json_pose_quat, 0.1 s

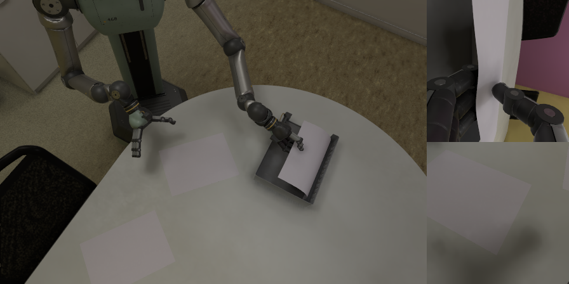R 556 -1 866, 69 37 -62, 54 -83 11, 126, tips 0 -102 125, 23 102 129, 0 102 129, -23 103 129. L 736 547 861, 70 62 -36, 26 25 93, 0, tips 0 3 141, 23 -12 147, 0 -12 148, -23 -11 147. Camera 1068 5 1934, -38 18 -91, 29 96 6
{"right": {"position": [0.556, -0.001, 0.866], "rotation": [0.076, -0.855, -0.278, -0.431], "gripper": 0.126, "thumb": [0.000, -0.102, 0.125], "index": [0.023, 0.102, 0.129], "middle": [0.000, 0.102, 0.129], "ring": [-0.023, 0.103, 0.129]}, "left": {"position": [0.736, 0.547, 0.861], "rotation": [0.233, 0.335, 0.754, 0.515], "gripper": 0.000, "thumb": [0.000, 0.003, 0.141], "index": [0.023, -0.012, 0.147], "middle": [0.000, -0.012, 0.148], "ring": [-0.023, -0.011, 0.147]}}

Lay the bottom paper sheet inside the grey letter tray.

{"right": {"thumb": [0.000, -0.103, 0.125], "ring": [-0.023, 0.102, 0.129]}, "left": {"position": [0.724, 0.535, 0.845], "rotation": [0.211, 0.349, 0.788, 0.461], "gripper": 0.001, "thumb": [0.000, -0.001, 0.139], "index": [0.023, -0.011, 0.146], "middle": [0.000, -0.009, 0.147], "ring": [-0.023, -0.011, 0.146]}}
